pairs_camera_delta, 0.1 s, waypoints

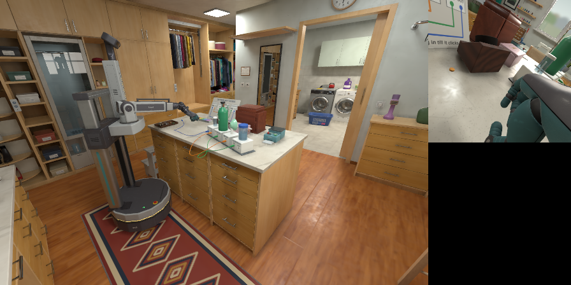R -200 -227 1905, 27 85 45, 87 -1 -50, 11, tips 17 27 104, 18 69 105, 6 36 87, -8 31 78, -18 32 70. Base. Camera 1475, -3 -92 -39

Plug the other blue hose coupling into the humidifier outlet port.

position x=-40 y=-26 z=+65 rotation rx=+1.6 ry=-12.2 rz=-3.4 grip=+1 thumb thumb_x=+0 thumb_y=-1 thumb_z=+0 index index_x=+0 index_y=+0 index_z=+0 middle middle_x=+0 middle_y=+0 middle_z=+0 ring ring_x=+0 ring_y=+0 ring_z=-1 little little_x=+0 little_y=+0 little_z=+0 | base forward=+0 left=+0 turn_left=+0.0
